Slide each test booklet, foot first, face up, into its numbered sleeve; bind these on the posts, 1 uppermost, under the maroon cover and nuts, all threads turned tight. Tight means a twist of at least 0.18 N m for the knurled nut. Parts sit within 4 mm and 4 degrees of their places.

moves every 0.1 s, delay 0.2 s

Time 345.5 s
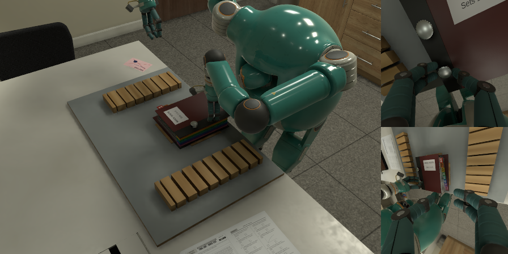C542 R465663568527587458453550573035t500473645i512525646m488526646e509615636 L518712504500600500477500597026t500522645i512479646m488479646e540654432

L500500500500445500500
L499500500500446500500
L500500500500445499500
L500500500500445499500t500497500i500503500m500503500
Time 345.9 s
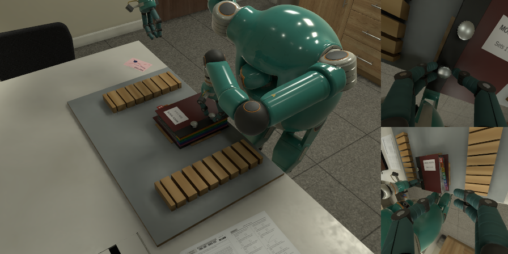C542 R465663568527587458453550573035t500473645i512525646m488526646e509615636 L518712503500600500413500549028t500523645i512479646m488478646e540656432

L500500500500445500500t500496500i500509500m500509500
L500500499500446500500t500496500i500504500m500504500
L500500499500446499500t500496500i500504500m500504500
L500500500500449500500t500496501i500498501m500499500e501503500
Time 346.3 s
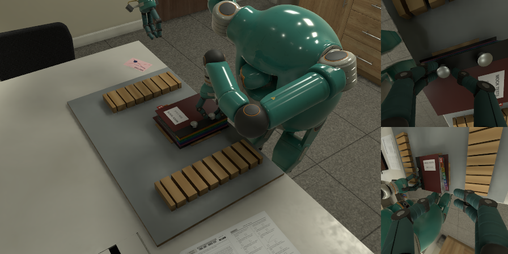C542 R465663568527587458453550573035t500473645i512525646m488526646e509615636 L518712503500600500405500468023t500521645i512481646m488481646e540659433

L500500500500468500500t500496499i500504499m500505499
L499500500500489500500t500485493i500513495m500514495
Lt500476487i500522491m500522491
Lt500475486i500522490m500522490
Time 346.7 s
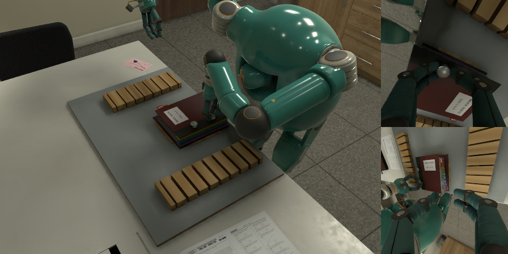C542 R465663568527587458453550573035t500473645i512525646m488526646e509615637 L518712503500600500446500416019t500518646i512482647m488481647e541660433

L500500500500504500500t500474486i500524490m500523490
L499499500500523500500
L499499500500544500500
L499500500500553501500
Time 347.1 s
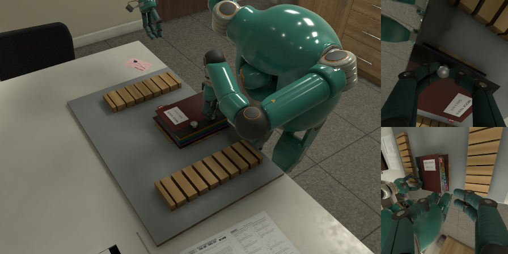C542 R465663568527587458453550573035t500473645i512525646m488526646e509615636 L518712503500600500446500416015t500516644i512484646m488484646e541661433

L499499500500554501500
L499499500500554501500
L499500500500555501500
L499500499500555501500
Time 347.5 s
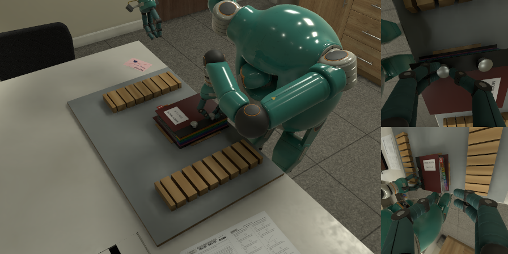C542 R465663568527587458453550573035t500473645i512525646m488526646e509615637 L518712503500600500403500474015t500516644i512485646m488484646e540658433

L499500499500555501500
L499500499499555501500
L499500499500554501500
L499500499500554501500
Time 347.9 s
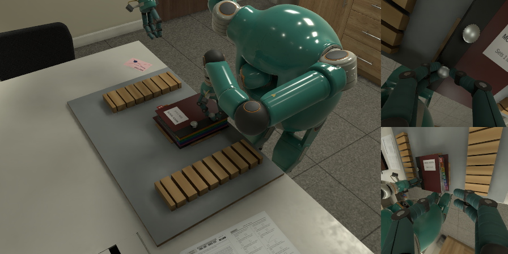C542 R465663568527587458453550573035t500473645i512525646m488526646e509615637 L518712504500600500416500554015t500516645i512485646m488484646e540656433

L499500499500555501500
L499500499500555501500
L499500499500554501500
L499500499500555501500t500473486i500522490m500521491
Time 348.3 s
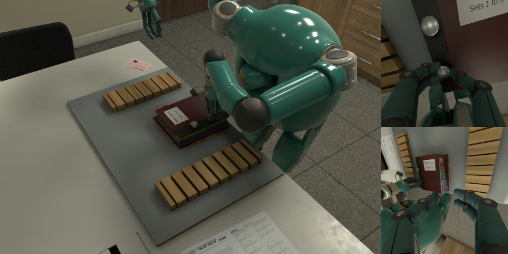C542 R465663568527587458453550573035t500473645i512525646m488526646e509615636 L518712504500600500483500599015t500517645i512485646m488484646e540653433

L499500500500555501500
L499500500500554500500
L499500499500555500500
L499500499500555500500
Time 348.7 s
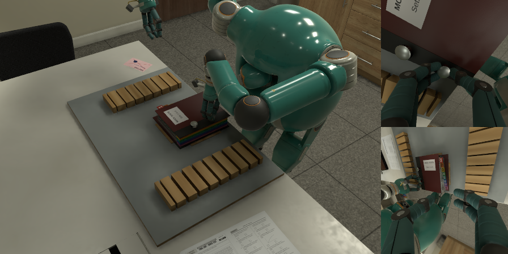C542 R465663568527587458453550573035t500473645i512525646m488526646e509615636 L519712504500600500562500579015t500517645i512485646m488485646e539652433

L499500499500554501500t500479490i500517493m500515494
L499500499501554501500t500493497i500506498m500505498
L499500499500555500500t500501500i500499500m500499500
L499500499500555500500t500502500i500498500m500498500
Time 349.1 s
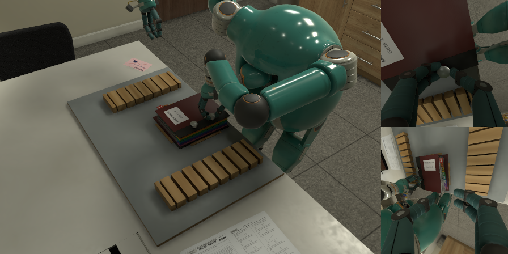C542 R465663568527587458453550573035t500473645i512525646m488526646e509615636 L519712504500600500600500508015t500517645i512485646m488485646e539650433

L500500499500547500500t500502500i500497500m500497500
L500500500500509500500t500502500i500497500m500496500
L500500501500468500500i500498500
L500500501500449499500
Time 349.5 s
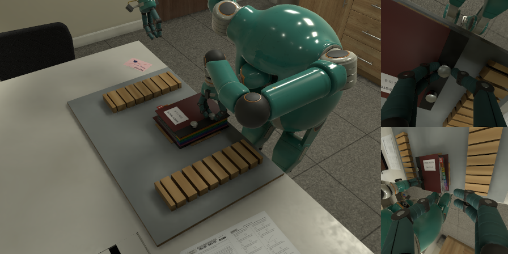C542 R465663568527587458453550573035t500473645i512525646m488526646e509615636 L518712504500600500576500435021t500521645i512482647m488483646e540649432

L500500501500445499500
L500500500500445500500i500497500m500498500
L499500500500446500500t500501500
L499500500500445500500e500501500
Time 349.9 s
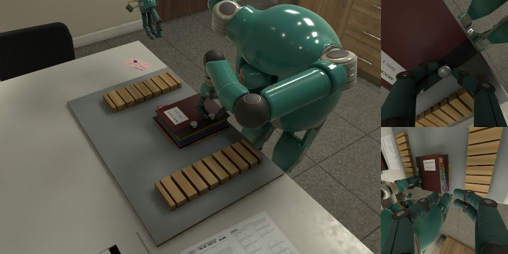C542 R465663568527587458453550573035t500473645i512525646m488526646e509615636 L518712504500600500600500493025t500522645i512481647m488480646e539650433

L500500501500445499500
L500500500500446499500
L500500500500446500500
L499500500500445500500
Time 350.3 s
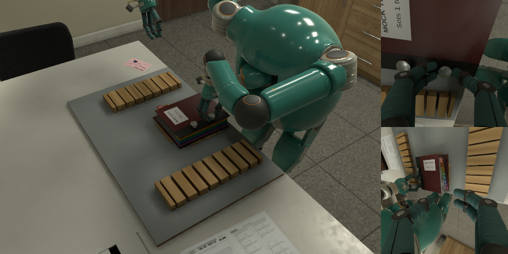C542 R465663568527587458453550573035t500473645i512525646m488526646e509615637 L518712504500600500572500569028t500523645i512478647m488478646e539651433

L500500500500445500500
L500500500500446500500
L500500500500446499500
L499500500500445499500
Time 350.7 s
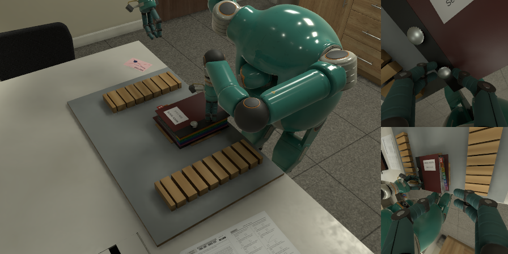C542 R465663568527587458453550573035t500473645i512525646m488526646e509615636 L518712504500600500498500600028t500523645i512478647m488478646e540653433

L500500500500445500500e500502500
L500500500500445500500
L500500499500445500500
L500500500500446500500
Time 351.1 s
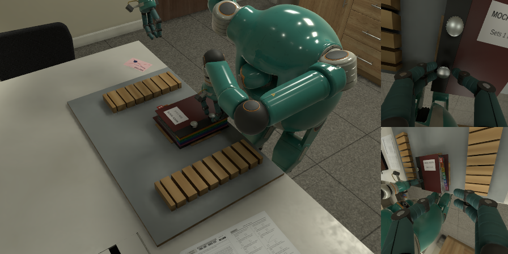C542 R465663568527587458453550573035t500473645i512525646m488526646e509615636 L518712504500600500425500566028t500523645i512478647m488478646e540655433

L500500500500446499500t500497500i500504500m500503500
L500500500501445499500t500496500i500505500m500504500
L500500499500445500500t500496500i500505500m500504500
L500500499500445500500t500496500i500505500m500504500
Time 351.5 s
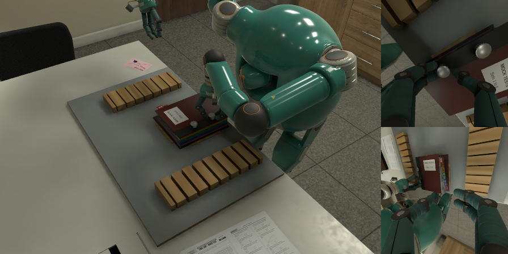C542 R465663568527587458453550573035t500473645i512525646m488526646e509615636 L518712504500600500401500489027t500522645i512478647m488478646e540658433

L500500500500449500500t500496500i500499500m500504500
L500500500500469499500t500500501i500501499m500501500
L500500500500489499500t500490496i500510496m500507497
L500500500500498500500t500481491i500518493m500513494
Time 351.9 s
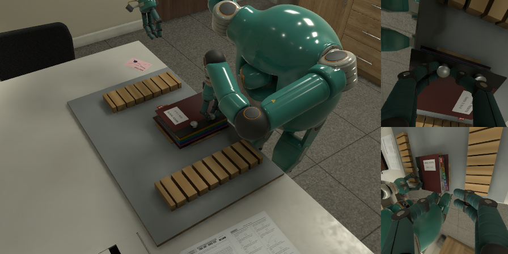C542 R465663568527587458453550573035t500473645i512525646m488526646e509615636 L518712503500600500440500420019t500518645i512482647m488482647e541661433

Lt500480490m500514494
L500500500500504500500i500518494m500514495
L500500500500523500500
L499500501500544501500
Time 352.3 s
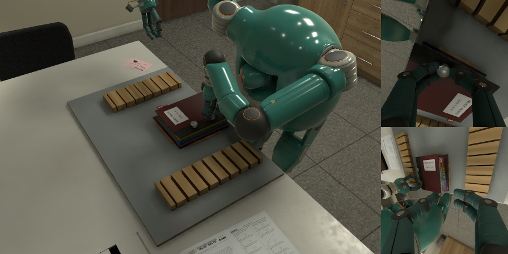C542 R465663568527587458453550573035t500473645i512525646m488526646e509615636 L518713503500600500448500415016t500517645i512483646m488484645e541662433

L499500500500553501500
L500500500500555501500
L500500500500555501500
L500500500499555501500t500478490i500520492m500515494
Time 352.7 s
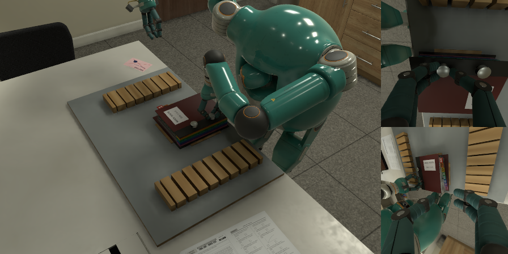C542 R465663568527587458453550573035t500473645i512525646m488526646e509615636 L518713504500600500411500454016t500517645i512483646m488484646e540660433

L499500500499555501500t500476488i500522491m500517493
L499500500500554500500t500473486i500524490m500519492
L499500499500554500500
L499500499500555501500
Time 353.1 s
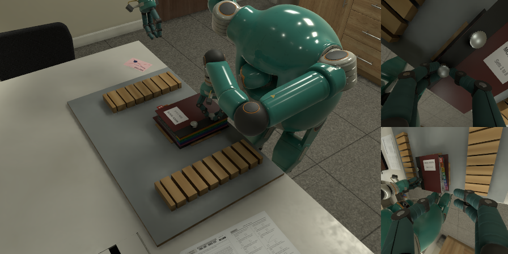C542 R465663568527587458453550573035t500473645i512525646m488526646e509615636 L518713504500600500407500536016t500516645i512483646m488484646e540657433

L499500499500555501500
L499500499500554501500
L499500499500554501500
L499500499501555501500
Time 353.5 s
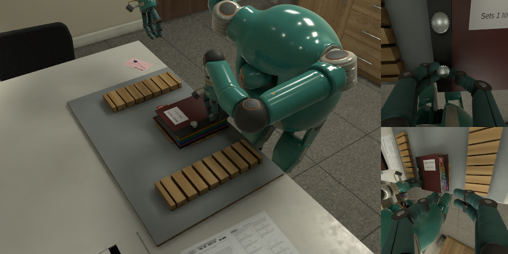C542 R465663568527587458453550573035t500473645i512525646m488526646e509615636 L518713504501600500463501593015t500516645i512483646m488485646e539654433

L499500499501555501500
L498500499500555501500
L498500499500555501500
L498500500500554500500
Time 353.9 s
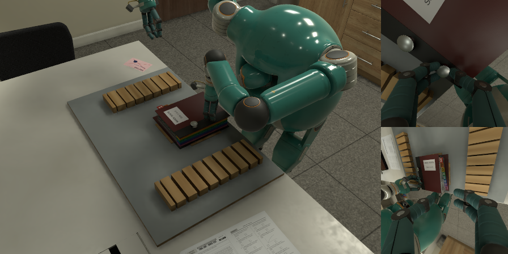C542 R465663568527587458453550573035t500473645i512525646m488526646e509615636 L519713504500600500544500590015t500516645i512484646m488485645e540652433

L498500500500554500500
L498500500501555501500t500479490i500518493m500514495
L498500500501555501500t500493497i500506498m500505498
L498500500500555500500t500501500i500499500m500499500
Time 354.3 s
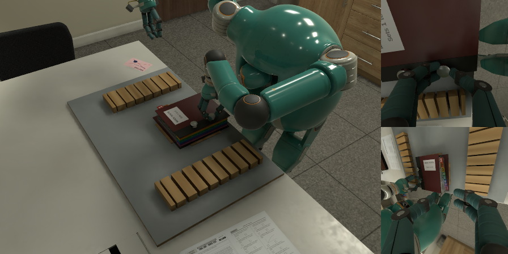C542 R465663568527587458453550573035t500473645i512525646m488526646e509615636 L519713504500600499596500528015t500517645i512484646m488485645e539651433

L499500500500555500500t500502500i500498500m500498500
L499500500500547501500t500502500i500497500m500496500
L500500500500508500500t500502500i500496500m500496500
L500500501500467499500i500497500
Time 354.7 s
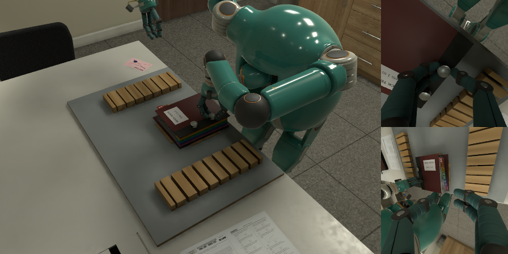C542 R465663568527587458453550573035t500473645i512525646m488526646e509615636 L519713504500600500585500448020t500520645i512482647m488484646e540649432

L500500501500449499500
L500500501500446500500t500501500i500498500m500499500e500500500
L500500500500446500500i500499500
L500500500500446500500
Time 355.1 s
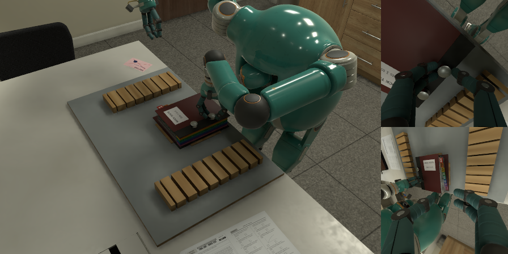C542 R465663568527587458453550573035t500473645i512525646m488526646e509615636 L518713504501600500596500473025t500522645i512479647m488480646e539650433

L500500501500445499500m500499501
L500500501500445499500t500501500m500498501
L499500500500445500500
L499500500500446500500
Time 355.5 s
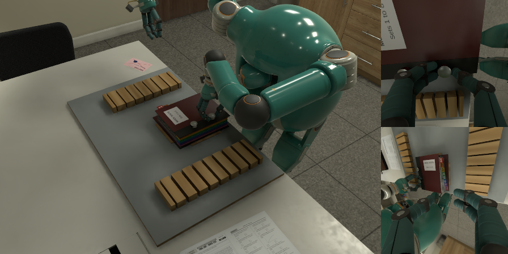C542 R465663568527587458453550573035t500473645i512525646m488526646e509615636 L519713504500600500585500552027t500522645i512478647m488479646e539651433

L500500500500445500500
L500500500500445499500
L500500501500446499500
L499500500500446500500e500501500
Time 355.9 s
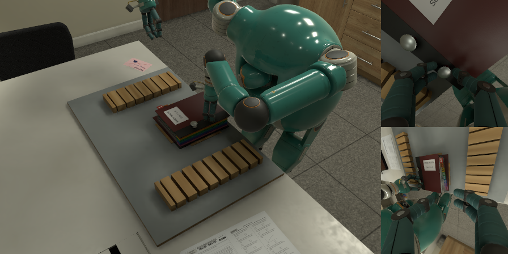C542 R465663568527587458453550573035t500473645i512525646m488526646e509615636 L518713504500600500518500598028t500523645i512478647m488478647e540653433

L499500500500445500500
L500500500500445500500
L500500500500445499500
L500500499500446499500
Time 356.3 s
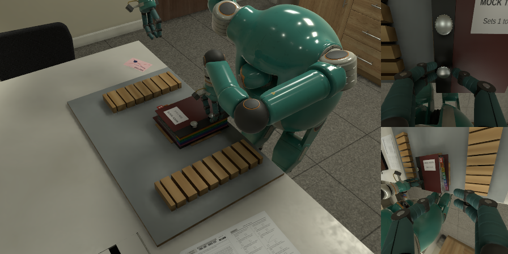C542 R465663568527587458453550573035t500473645i512525646m488526646e509615636 L518713504500600500440500580028t500523645i512478647m488478647e540654433

L500500499500446500500
L500500500500445500500t500496500i500504500m500504500
L500500500500445499500t500495500i500505500m500505500
L500500500500446499500i500505500m500505500
